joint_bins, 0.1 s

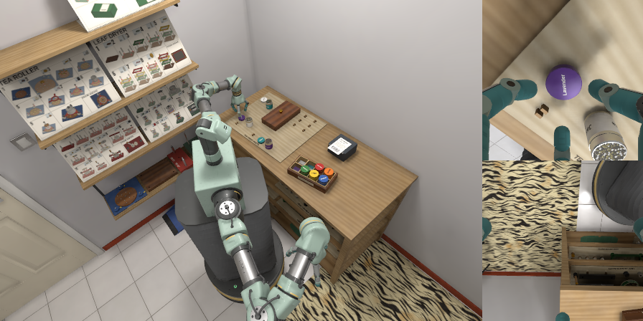R joints 91 85 -67 131 -126 137 87, 298 -398 260, 0 0 -100, 0 100 0, 142, tips 0 -82 147, 71 41 147, -71 41 147. L joints 84 105 -103 75 -108 86 -37, 187 739 74, 0 0 -100, 95 32 0, 58, tips 0 37 147, 32 -18 146, -32 -19 146. Torso joints 350. Base. Camera 134 -742 1306, -1 65 -76, 98 -16 -14

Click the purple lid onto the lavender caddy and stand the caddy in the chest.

127 128 129 128 128 128 128 255 128 128 128 128 128 128 128 128 128 132 126 118 126 132 121 130 103 128 128 128 128 128 128 128 128 128 128 128 128 128
